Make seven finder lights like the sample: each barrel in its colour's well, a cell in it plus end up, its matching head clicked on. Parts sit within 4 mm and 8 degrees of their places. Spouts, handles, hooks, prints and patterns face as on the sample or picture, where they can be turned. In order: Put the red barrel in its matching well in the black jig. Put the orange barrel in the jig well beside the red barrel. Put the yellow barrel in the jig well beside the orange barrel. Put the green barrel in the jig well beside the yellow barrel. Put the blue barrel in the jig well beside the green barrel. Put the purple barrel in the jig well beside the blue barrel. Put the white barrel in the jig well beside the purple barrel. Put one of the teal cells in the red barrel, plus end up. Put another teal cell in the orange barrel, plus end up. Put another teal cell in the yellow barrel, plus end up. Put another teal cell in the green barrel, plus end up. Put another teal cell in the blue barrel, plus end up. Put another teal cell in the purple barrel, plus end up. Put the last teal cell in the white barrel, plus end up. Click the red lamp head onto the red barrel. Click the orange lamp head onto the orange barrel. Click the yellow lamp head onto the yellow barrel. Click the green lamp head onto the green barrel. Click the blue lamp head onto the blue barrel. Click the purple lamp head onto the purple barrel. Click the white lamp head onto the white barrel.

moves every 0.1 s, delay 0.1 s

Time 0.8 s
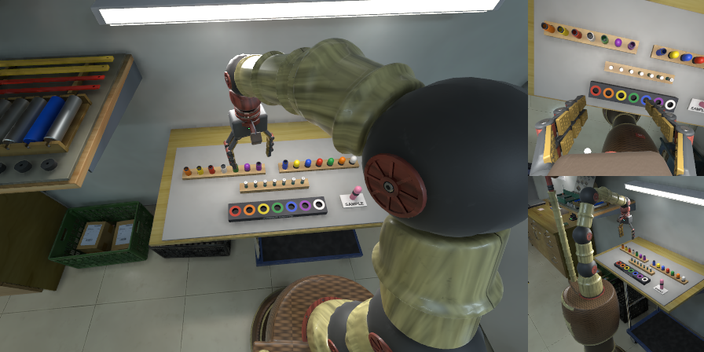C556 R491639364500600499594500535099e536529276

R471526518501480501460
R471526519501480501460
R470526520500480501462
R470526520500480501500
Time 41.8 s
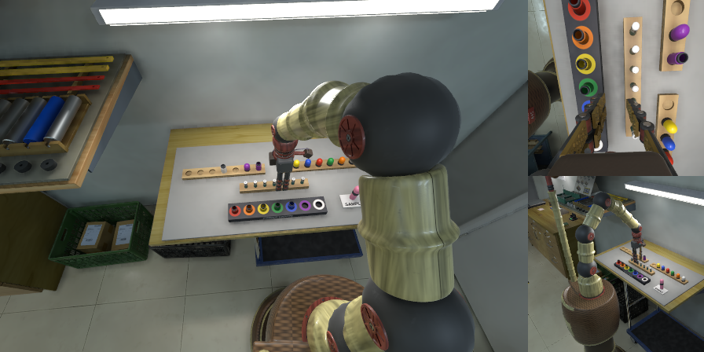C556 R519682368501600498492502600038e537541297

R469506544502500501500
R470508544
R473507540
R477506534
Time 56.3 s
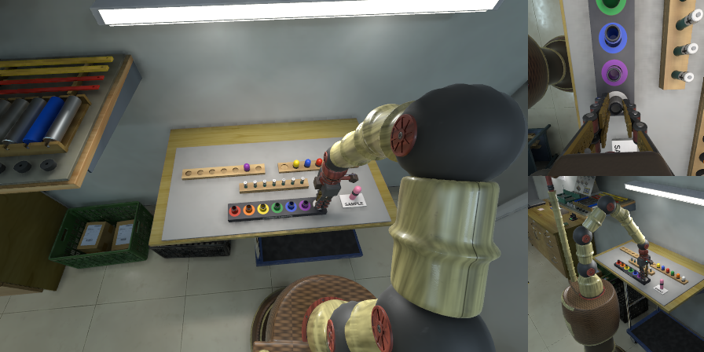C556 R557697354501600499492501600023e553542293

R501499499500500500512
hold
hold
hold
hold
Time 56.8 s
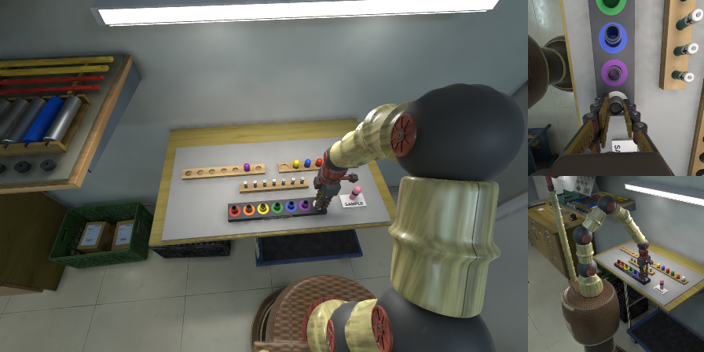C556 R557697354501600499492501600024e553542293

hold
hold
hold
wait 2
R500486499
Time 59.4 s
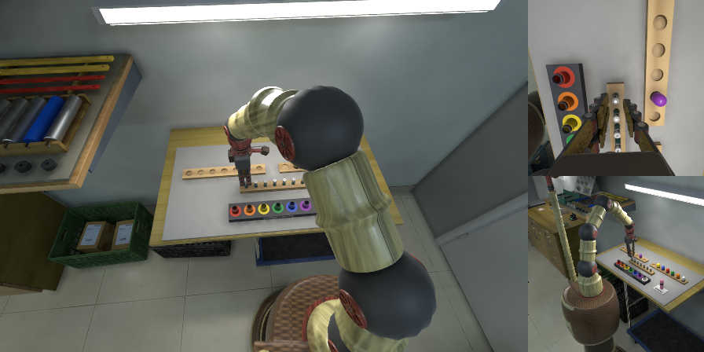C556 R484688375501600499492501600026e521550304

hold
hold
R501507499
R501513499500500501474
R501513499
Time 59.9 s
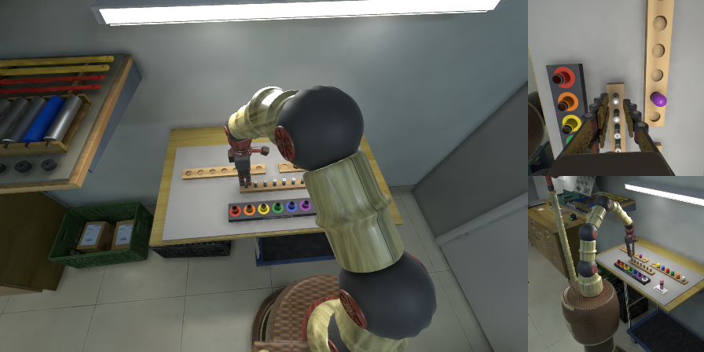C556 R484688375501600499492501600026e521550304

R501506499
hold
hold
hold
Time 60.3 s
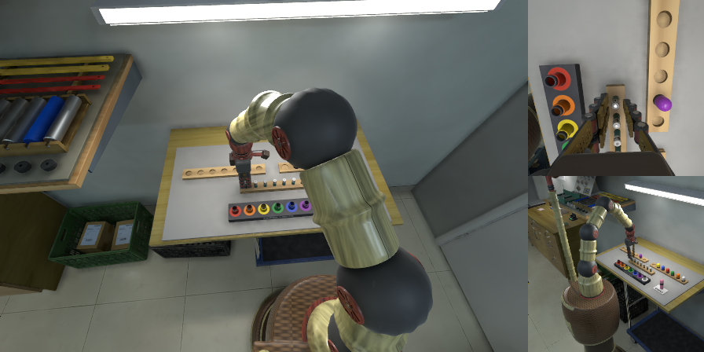C556 R484693375500600499492501600025e520552306

hold
hold
hold
hold
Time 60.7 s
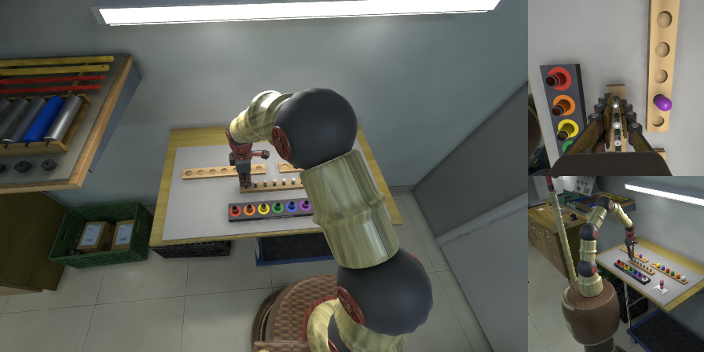C556 R484692375500600499492501600012e520552306

R501488499
R500477496
R496469484
R491471467
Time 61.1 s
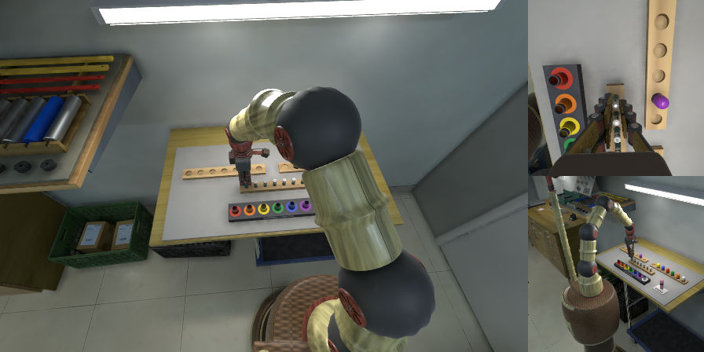C556 R484690375500600499492501600011e521550304

R486478455
R484486450
R486492454
R488494462
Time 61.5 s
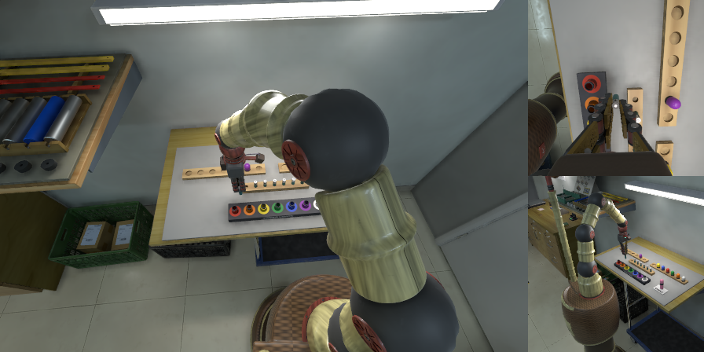C556 R479680359500600500492500600011e522542292

R492495473
R495497482
R498497490
hold
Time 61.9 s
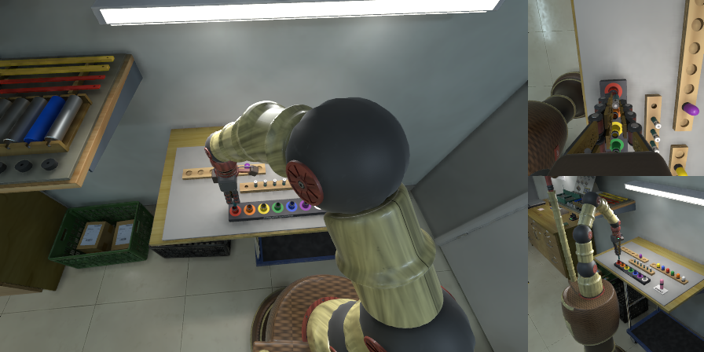C556 R475678348500600499492501600011e522539285

hold
hold
R501500499
R501502499
R501507499
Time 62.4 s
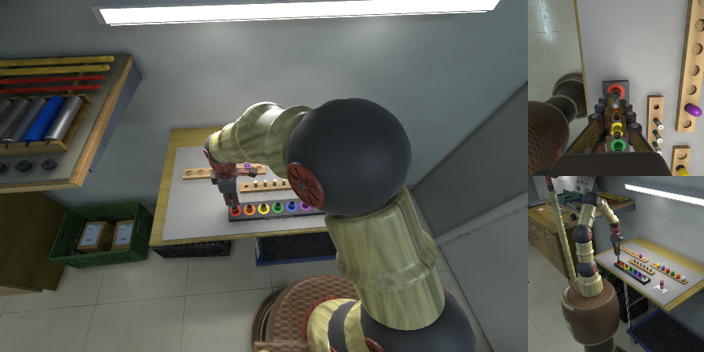C556 R474678347500600499492501600011e522539284

R501512499
R501520499
R501524499500500500512
R501521499
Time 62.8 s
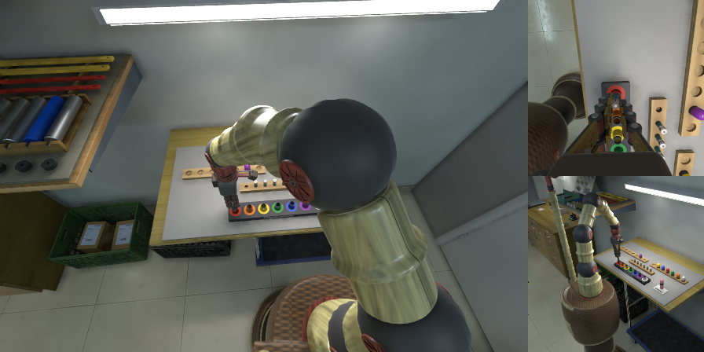C556 R474684347500600499492501600011e520542287

R501513499
R501505498
hold
hold
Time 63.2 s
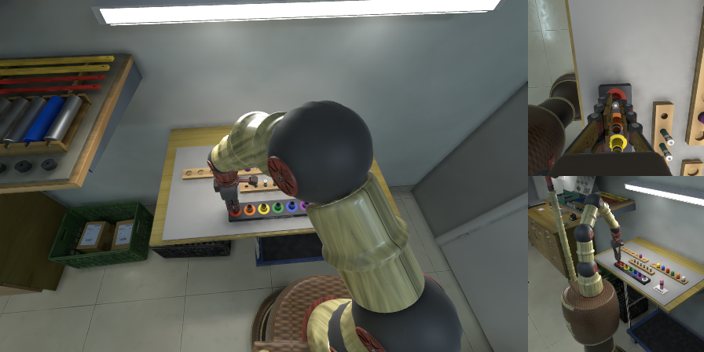C556 R475691347500600499492501600015e518544290

hold
hold
hold
hold
R502488500
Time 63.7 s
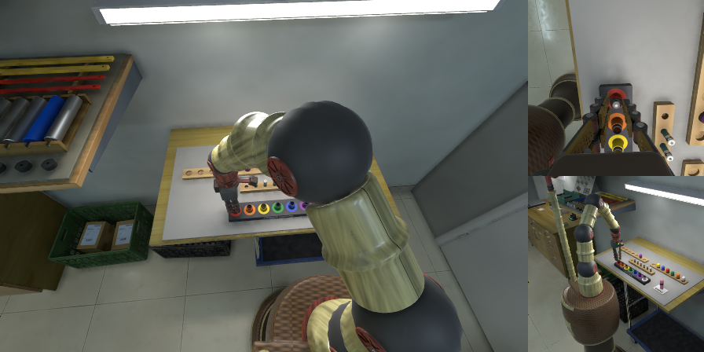C556 R474691347500600499492501600023e518545290

R505479504
R515481520
R526493536
R532501547
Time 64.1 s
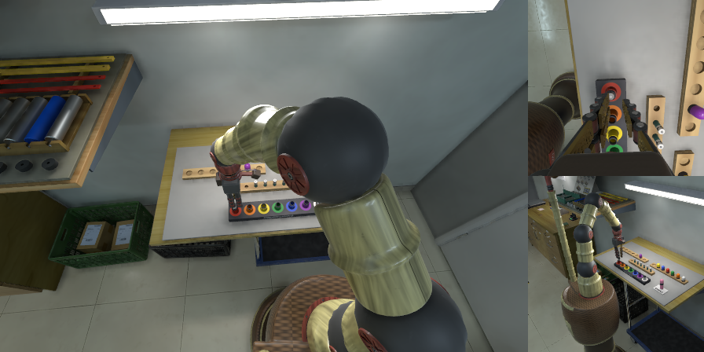C556 R478685352500600499492501600023e521543290

R532503548
R529503541
R525502533
R518500523502500499500
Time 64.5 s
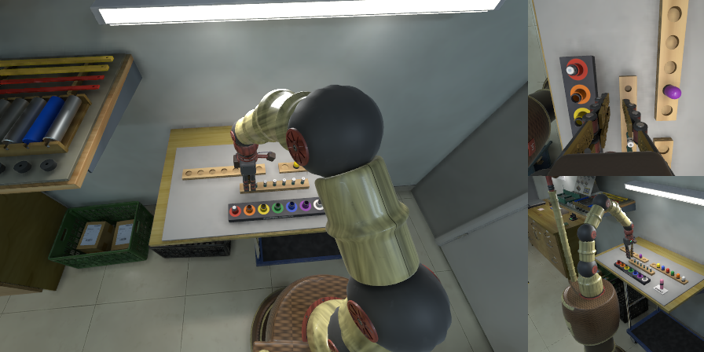C556 R490687369500600498492502600023e524547299

R512499515
R506499507
hold
hold
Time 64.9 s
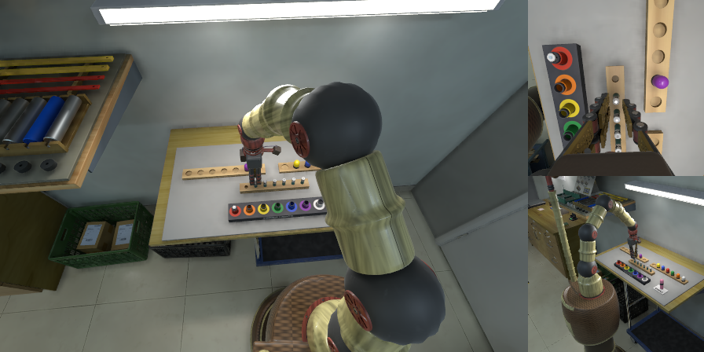C556 R494688376500600499492501600023e525549304

hold
R501506498
R501513499500500500477
R501513499
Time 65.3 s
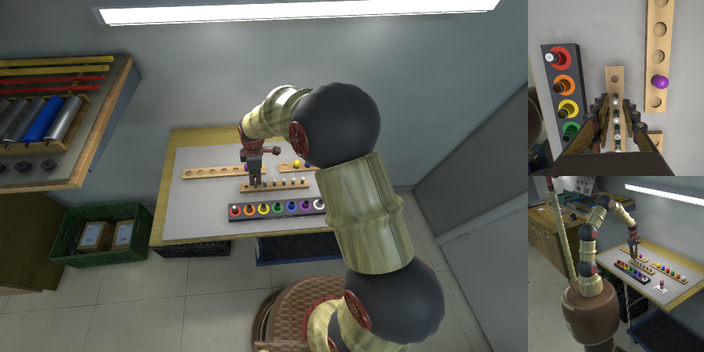C556 R494689376501600499492501600023e525549304

R500506500
R501501498
hold
hold
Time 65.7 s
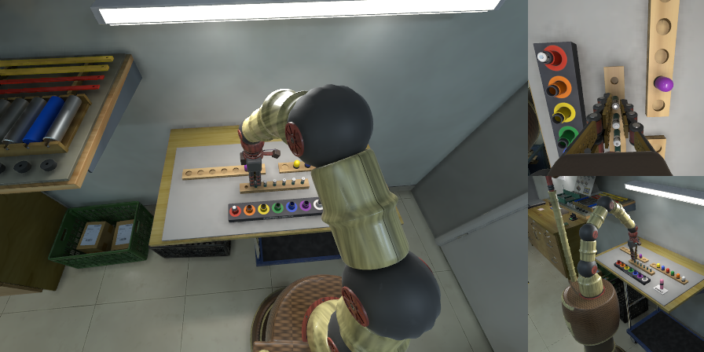C556 R494693376501600499492501600015e525551306

hold
hold
hold
hold
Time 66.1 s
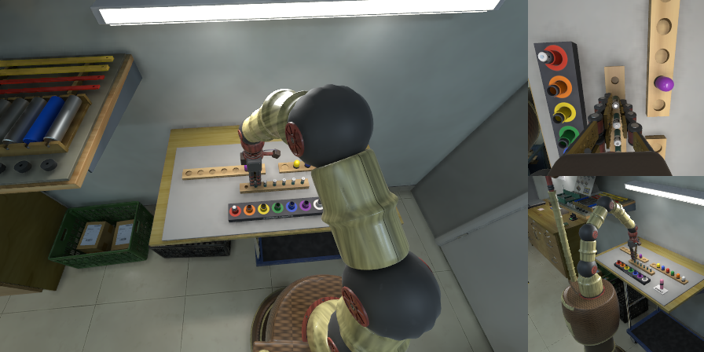C556 R494693376501600499492501600012e524551306

R501488499
R501478496
R498472482
R494474465
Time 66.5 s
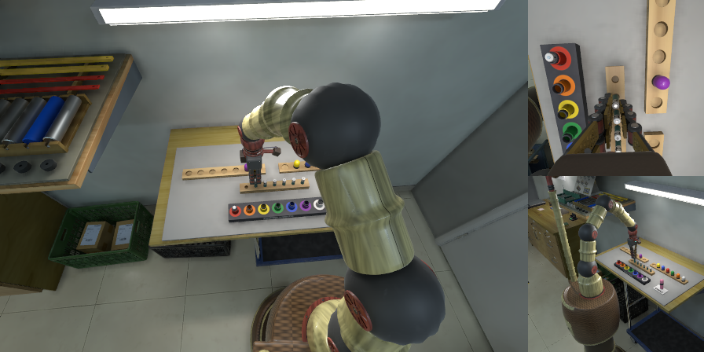C556 R494689375501600499492501600011e526549303

R492477453
R491482451
R492487456
R494491464
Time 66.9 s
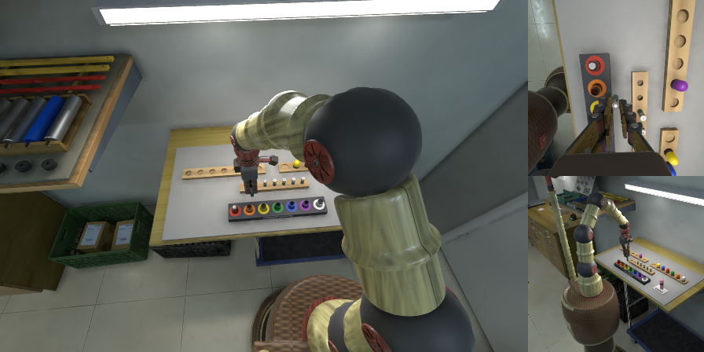C556 R491680360501600500492500600011e527541290

R496496474
R498499483
hold
hold
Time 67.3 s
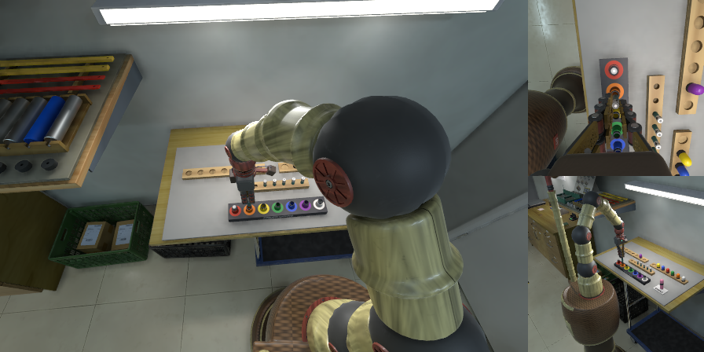C556 R488678349501600500492501600011e528538283

R501498499
hold
hold
R501499498500500502500
R502501499500500504500
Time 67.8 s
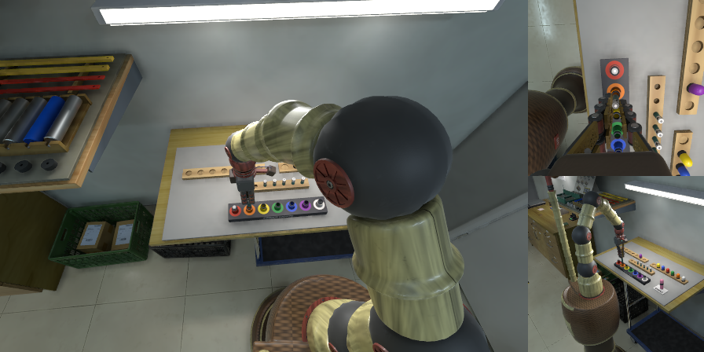C556 R488678348501600499492501600011e528537283

R502507499
R502513499
R501521498
R500524498501500500512
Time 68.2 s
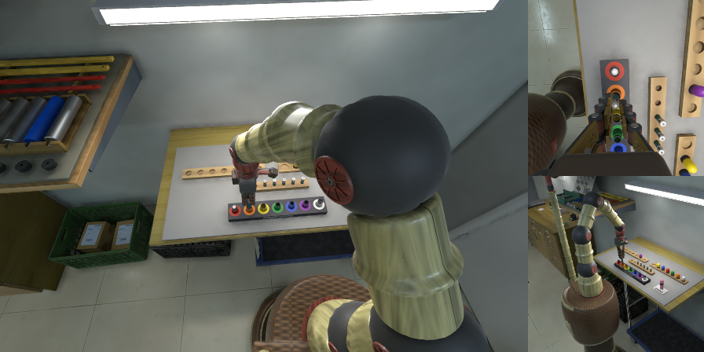C556 R488681348497600499492501600011e528538284

R501521499
R501513499
R502506499500500501500
hold
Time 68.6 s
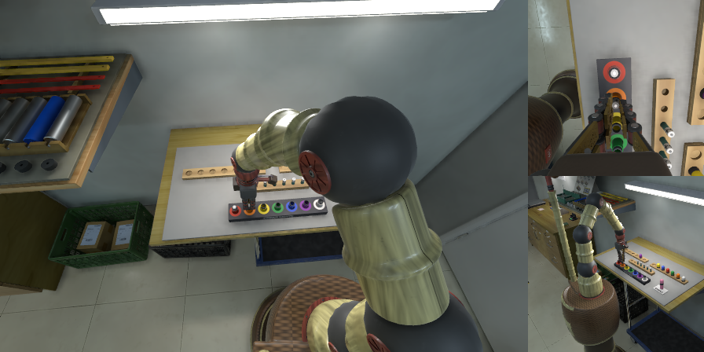C556 R489690348498600499492500600011e526542288

R501498499
hold
hold
hold
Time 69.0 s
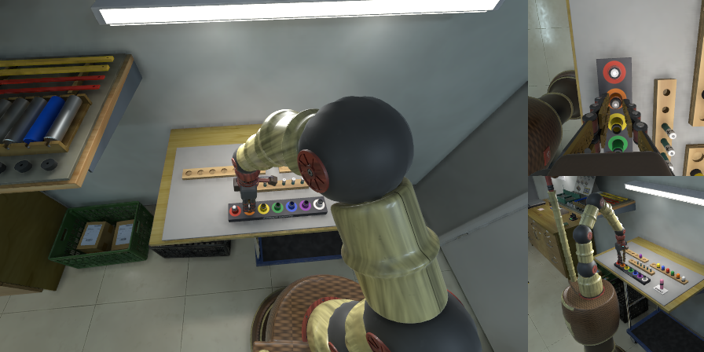C556 R488691348497600499492500600024e526542289

hold
R502488499
R503479503500500499500
R511481519
R521493535
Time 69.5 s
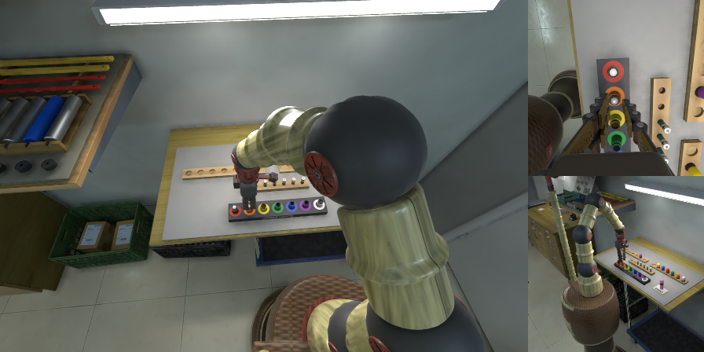C556 R489686349497600500492500600023e527541287

R526502547500500499500
R526504548
R523503541500500498500
R519501533
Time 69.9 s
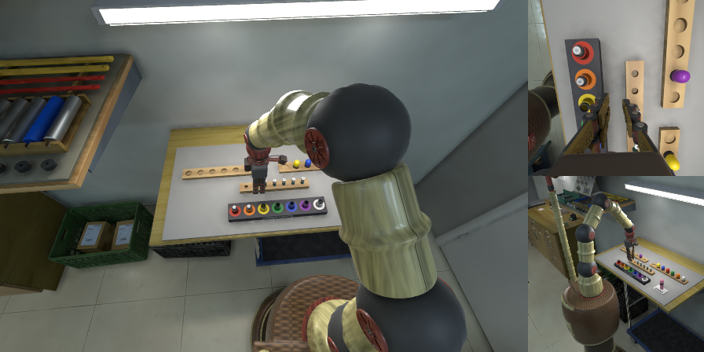C556 R499687367498600499492501600023e529544296

R514500523
R510500515502500499500
R506499507
Re496500509
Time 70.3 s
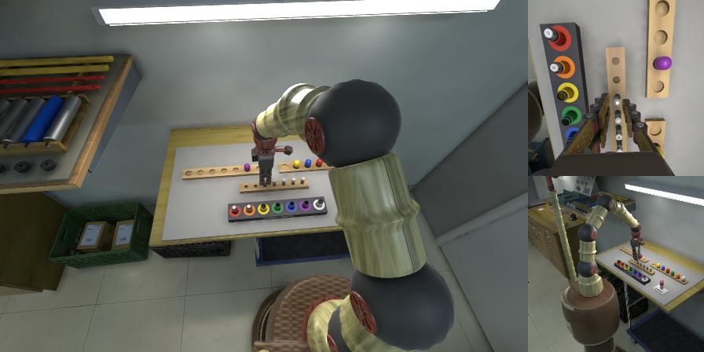C556 R504688376500600499492501600023e530547303

hold
hold
hold
hold
R501506498
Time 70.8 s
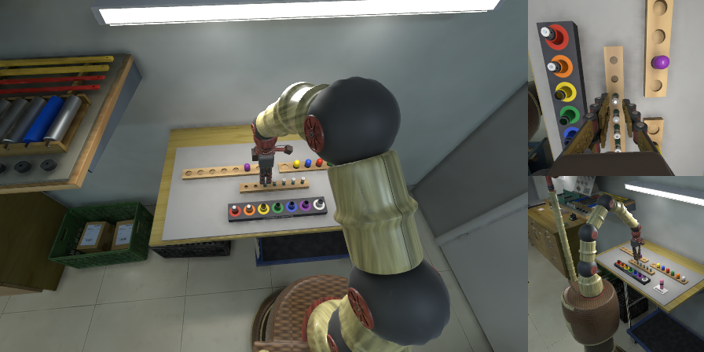C556 R504688377500600500492500600023e530547304

R501513498500500500477
R501513498
R500506500
hold
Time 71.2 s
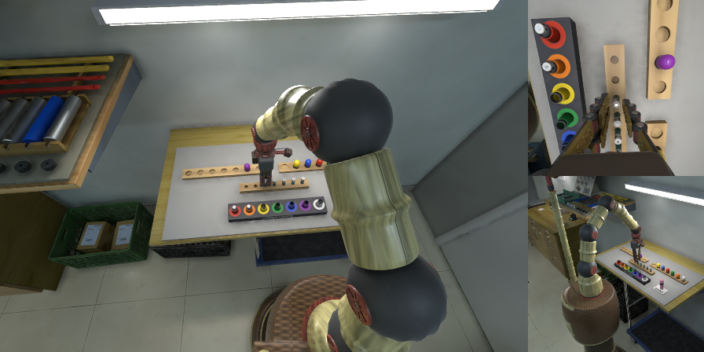C556 R504692376500600499492501600023e529549306

hold
hold
hold
hold
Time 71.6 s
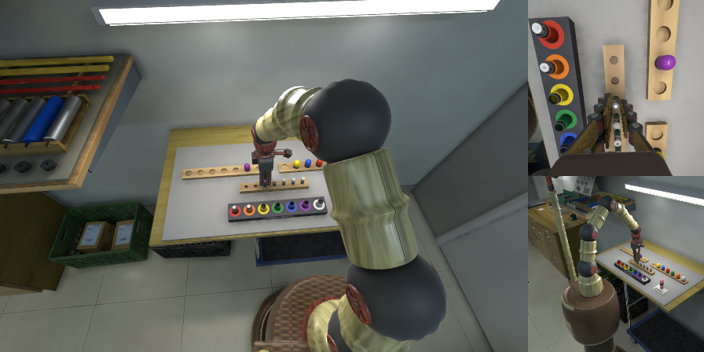C556 R503692376500600500492500600013e529549306

hold
hold
R501488499
R501478496
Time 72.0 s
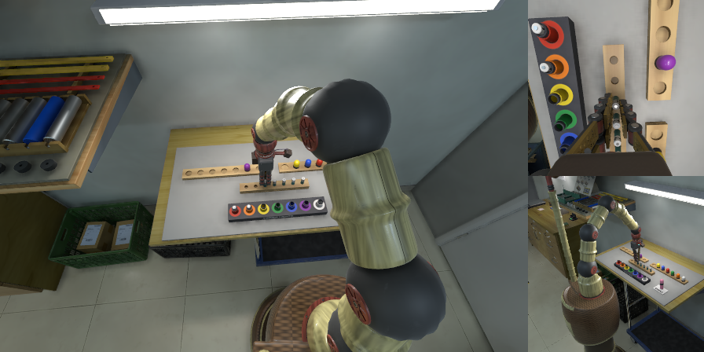C556 R503693376500600500492501600012e529549306

R500472482
R500474465
R499478454
R498482451
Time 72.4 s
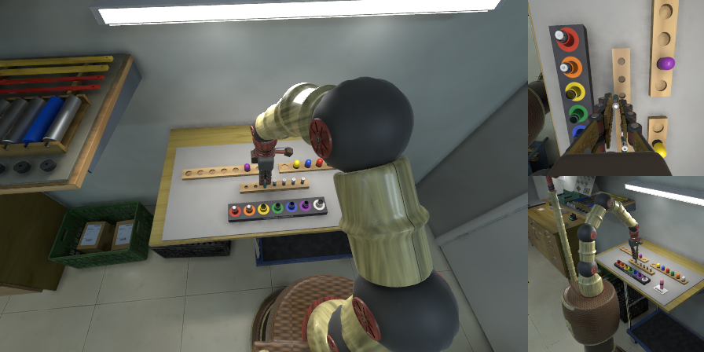C556 R503684370500600500492500600012e531543297

R498488456
R499491465
R500495475
R500498484
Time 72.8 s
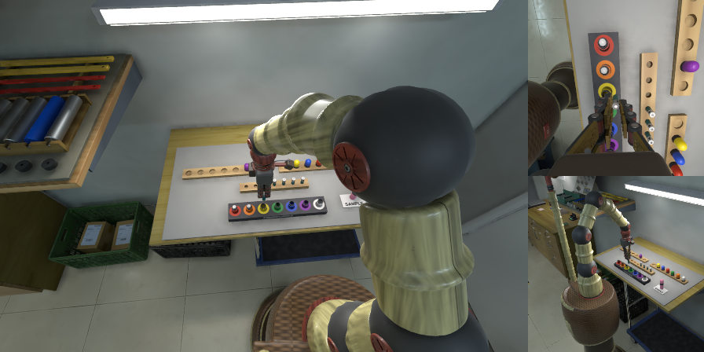C556 R502679354500600500492500600012e534536284

R500500492499500500500
hold
R501499498
hold
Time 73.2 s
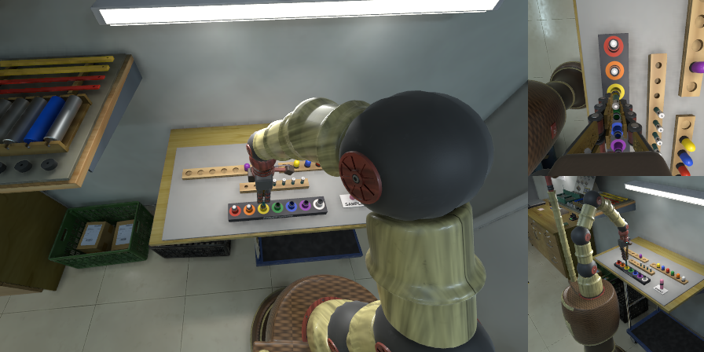C556 R502679349500600499492501600012e534536282

hold
hold
R501499499
R500501499
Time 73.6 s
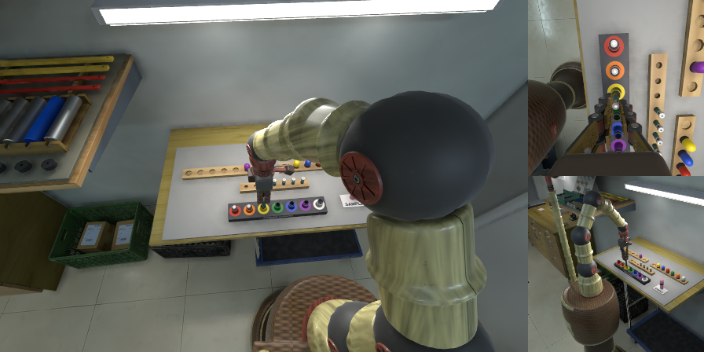C556 R502679349500600499492501600012e534536282

R500507499
R500513499
R501520499
R501523499500500500511
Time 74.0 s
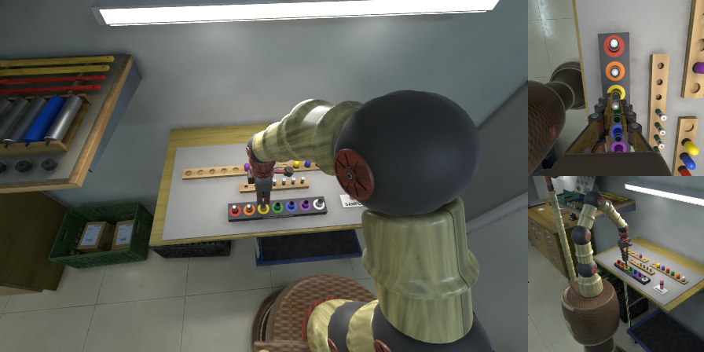C556 R502682349501600499492501600012e533537284

R502520498
R501514499
R501506499501500501500
hold
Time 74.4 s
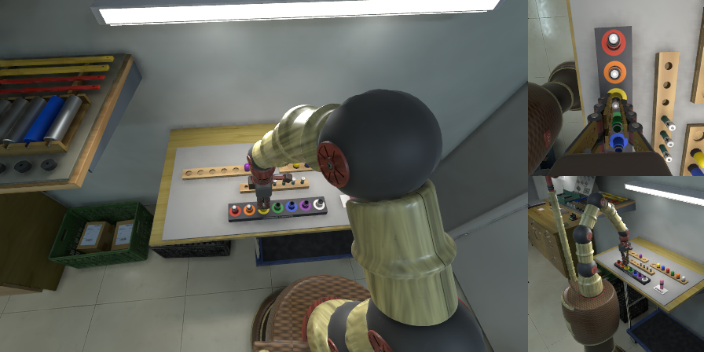C556 R502690349501600498492502600015e531540289

hold
hold
hold
R501489500
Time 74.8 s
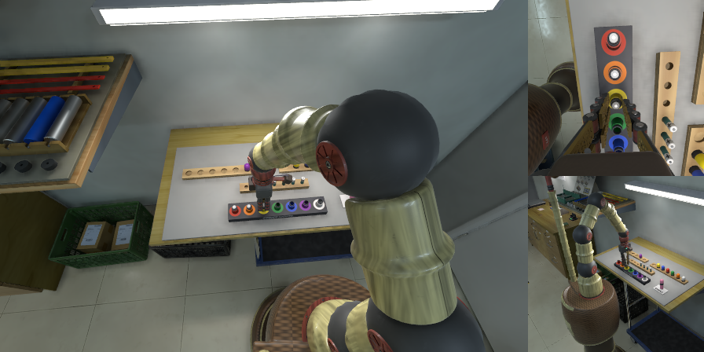C556 R502691349500600499492501600023e530541289

R503481504500500500503
R509481520
R516491535
R520500546
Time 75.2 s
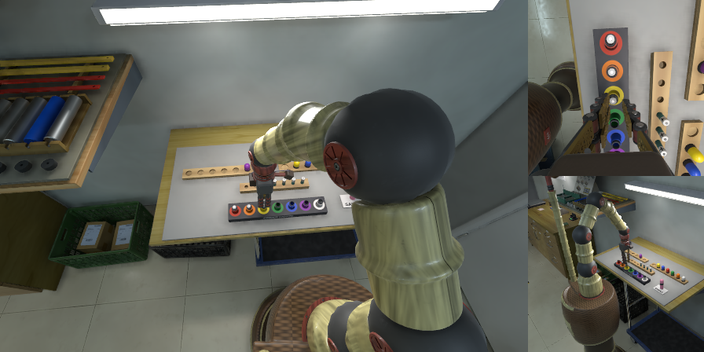C556 R503686352500600499492501600023e532539288

R520503547
R518503541
R515501532
R511500522
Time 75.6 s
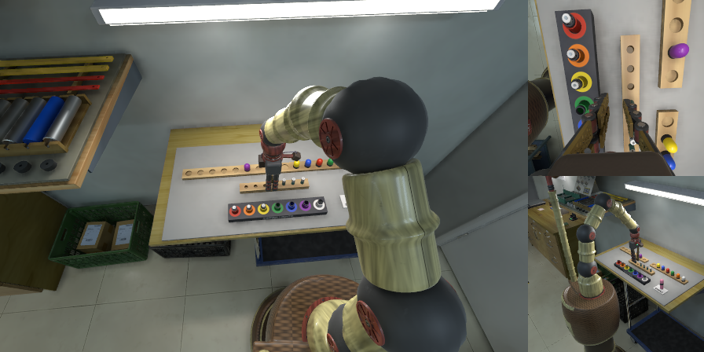C556 R510687370500600498492502600026e534544299

R508499514
R505499506
hold
hold
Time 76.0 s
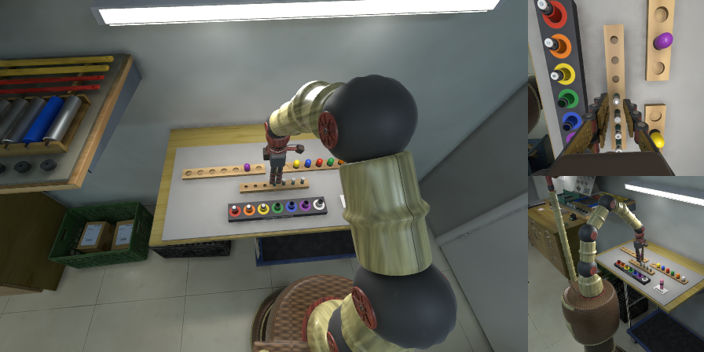C556 R513688377500600499492501600026e534546304

hold
R500506499
R500513499500500500474
R500513499
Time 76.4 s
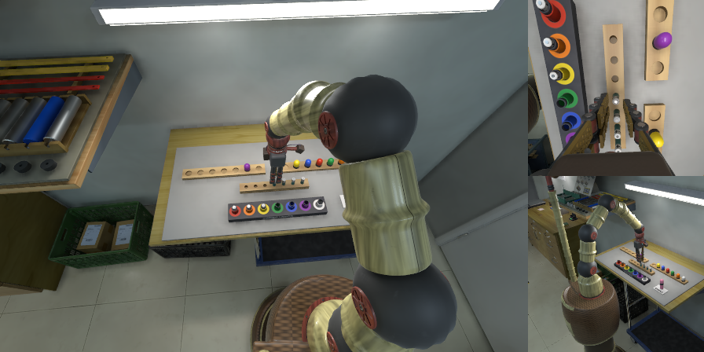C556 R513688377500600499492501600026e534547304

R500506499
R501501498
hold
hold
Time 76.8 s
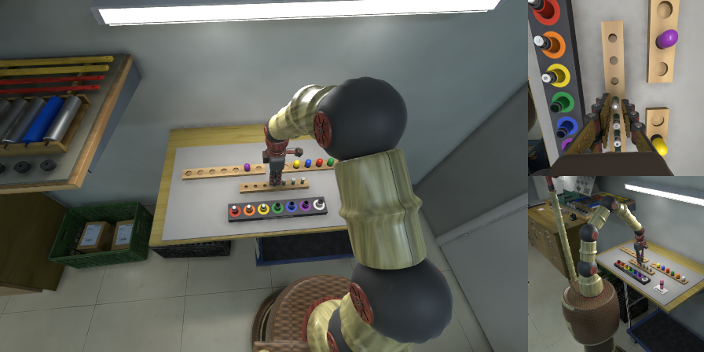C556 R513693377500600499492501600016e534549306

hold
hold
hold
R501498499
